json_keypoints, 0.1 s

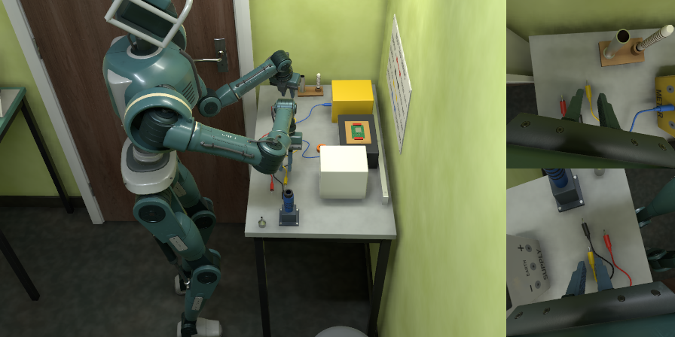R 408 -52 62, -9 -34 -94, -97 24 0, 18. L 490 349 63, 16 30 -94, 87 -49 -1, 27. Base. Camera 204 -1385 1376, 5 72 -70, 99 -13 -6
{"right": {"points": [418.3, -11.2, 174.2, 426.7, -56.7, 61.9, 389.5, -47.7, 62.0]}, "left": {"points": [470.7, 313.4, 176.1, 510.5, 337.8, 63.0, 469.6, 361.0, 63.4]}, "base": [0.0, 0.0, 0.000]}

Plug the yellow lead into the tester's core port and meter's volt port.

{"right": {"points": [418.5, -11.2, 171.2, 425.7, -57.0, 58.9, 388.8, -47.0, 59.0]}, "left": {"points": [470.4, 312.5, 172.8, 509.8, 338.3, 60.0, 468.5, 360.6, 60.4]}}
